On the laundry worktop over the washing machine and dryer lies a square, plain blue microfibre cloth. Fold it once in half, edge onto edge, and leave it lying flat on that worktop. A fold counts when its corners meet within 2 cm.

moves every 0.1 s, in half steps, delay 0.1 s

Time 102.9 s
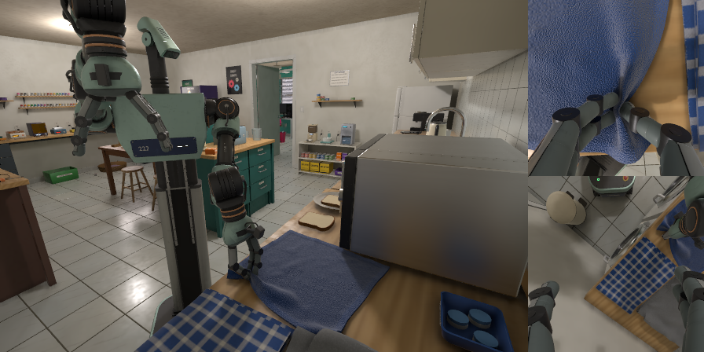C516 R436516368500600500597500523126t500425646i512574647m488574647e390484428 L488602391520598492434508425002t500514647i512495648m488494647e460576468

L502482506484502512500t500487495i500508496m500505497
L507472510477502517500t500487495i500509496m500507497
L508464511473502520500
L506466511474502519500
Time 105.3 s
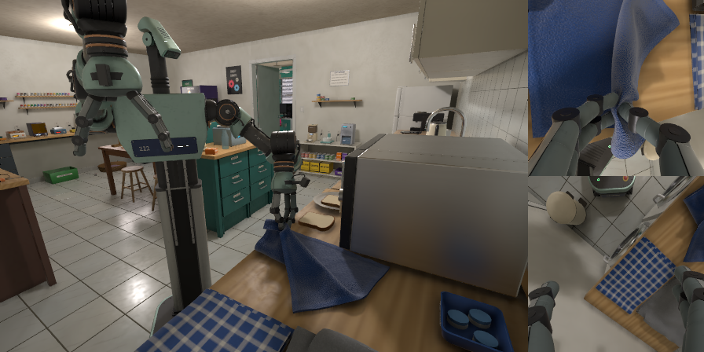C516 R436516368500600500597500523126t500425646i512574647m488574647e390484428 L513586423498594467434474430000t500512647i512495648m488494647e524559517

L524548539509500496500
L520546530
L511540519
L506530511
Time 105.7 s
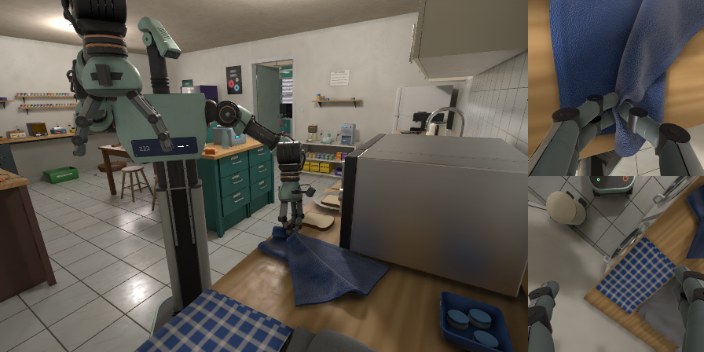C516 R436516368500600500597500523126t500425646i512574647m488574647e390484428 L518597430500596472434479428000t500511647i512495648m488494647e527553525

L501514504502498499500
hold
hold
hold
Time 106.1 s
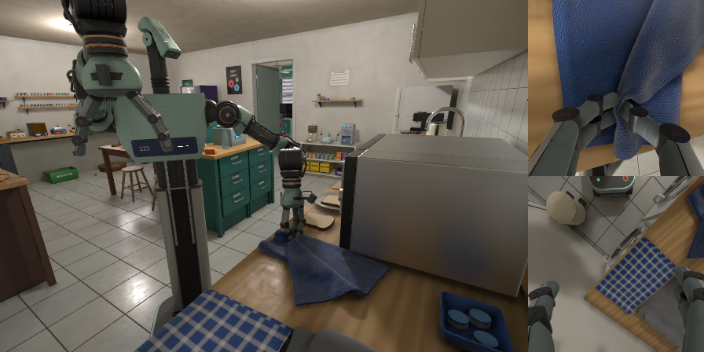C516 R436517368500600500597500523126t500425646i512574647m488574647e390484428 L519600431501596472434480428000t500511647i512495648m488494647e526555525

hold
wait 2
L499496506m500506497
L503494508t500495497i500502498m500499499
L504492509t500508499i500488499m500487500
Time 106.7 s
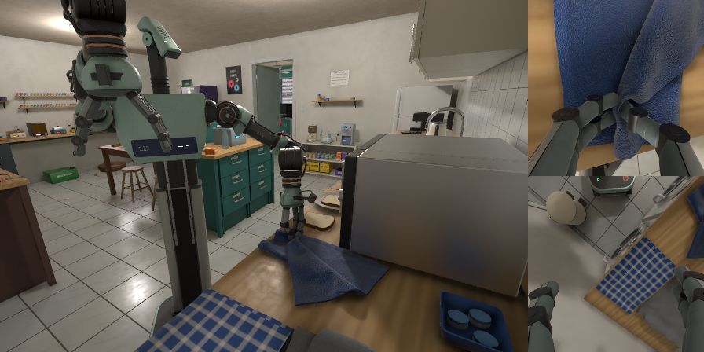C516 R436517368500600500597500523126t500425646i512574647m488574647e390484428 L519599431501596472434480428000t500511646i512495648m488493647e527553526

L504488509t500500499i500496499m500497500
L502480506t500508500i500488500m500490501
L500472503t500514500i500483500m500486500
L497464502t500518500i500481500m500482500
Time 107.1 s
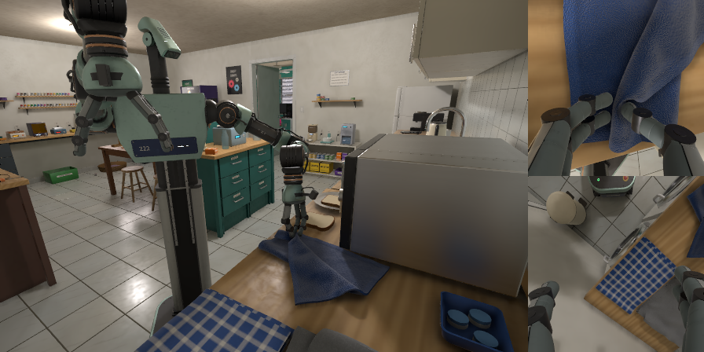C516 R436516368500600500597500523126t500425646i512574647m488574647e390484428 L520596432501596472434480428020t500520646i512483647m488482647e530548527

L497458500
L497450485498500501500t500506500
L493448468496500501500
L492466449496500501500
